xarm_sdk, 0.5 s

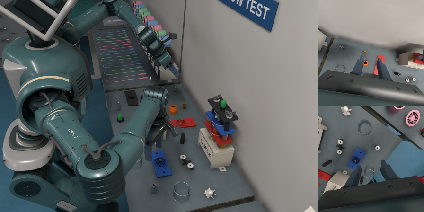R 329 -274 158, 0 0 -100, -71 -71 0, 58. L 521 102 225, 60 0 -80, 0 -100 0, 36. Base. Camera 159 -887 790, 23 78 -58, 96 -27 3
right.set_servo_cartesian([329.1, -274.1, 157.6, 179.8, 0.0, -44.9])
right.set_gripper_position(445)
left.set_servo_cartesian([520.7, 102.1, 224.9, -179.9, -36.6, 0.1])
left.set_gripper_position(275)
base.move(0.0, 0.0, 0.0)

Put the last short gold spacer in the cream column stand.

right.set_servo_cartesian([329.1, -274.2, 157.5, 179.7, 0.0, -44.9])
left.set_servo_cartesian([567.7, 119.4, 116.6, -180.0, -36.9, 0.1])
base.move(-0.1, 0.0, 0.0)
